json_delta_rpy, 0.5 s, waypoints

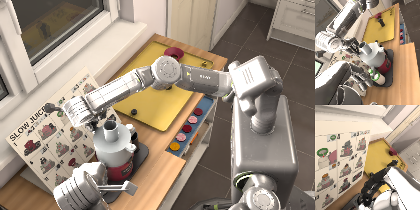R 584 -57 1023, 1 -1 -100, -2 -100 1, 18, tips 14 30 124, 24 63 125, 5 63 124, -10 43 56, -22 42 51. L 461 262 1153, 0 -1 -100, -20 98 -1, 32, tips 15 -23 124, 24 -70 125, 6 -70 125, -10 -40 66, -22 -39 59. Base. Camera 261 667 1957, 8 -67 -74, -99 -13 0

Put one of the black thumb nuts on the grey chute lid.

{"right": {"position": {"x": -0.2, "y": 0.0, "z": -1.8}, "rotation": {"roll": 0.6, "pitch": 0.4, "yaw": -11.5}, "grip": 0.04, "thumb": {"thumb_x": 3.1, "thumb_y": 23.5, "thumb_z": -8.0}, "index": {"index_x": -1.6, "index_y": -10.5, "index_z": -4.0}, "middle": {"middle_x": -0.1, "middle_y": -10.0, "middle_z": -3.8}, "ring": {"ring_x": -0.1, "ring_y": 0.2, "ring_z": -0.1}, "little": {"little_x": 0.4, "little_y": 0.1, "little_z": 0.3}}, "left": {"position": {"x": 0.2, "y": 0.3, "z": -0.2}, "rotation": {"roll": 0.0, "pitch": -0.2, "yaw": 0.0}, "thumb": {"thumb_x": -0.1, "thumb_y": -0.1, "thumb_z": 0.0}, "index": {"index_x": 0.0, "index_y": 0.1, "index_z": 0.0}, "ring": {"ring_x": -0.1, "ring_y": 0.0, "ring_z": 0.1}, "little": {"little_x": 0.7, "little_y": 0.0, "little_z": -0.7}}}
